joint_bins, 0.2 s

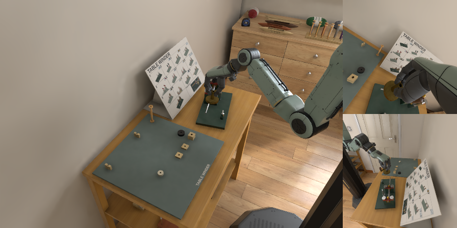R joints 41 3 109 15 -76 -22, 505 -275 194, 4 -1 -100, 95 -30 4, 7, tips 20 42 148, 30 69 150, 8 67 149, -14 52 67. Torso joints 835. Base. Camera 332 761 976, 26 -70 -66, -94 -34 -2

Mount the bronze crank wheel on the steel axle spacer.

128 131 126 104 133 163 0 128 128 128 128 128 128 128 128 128 128 128 128 128 128 128 128
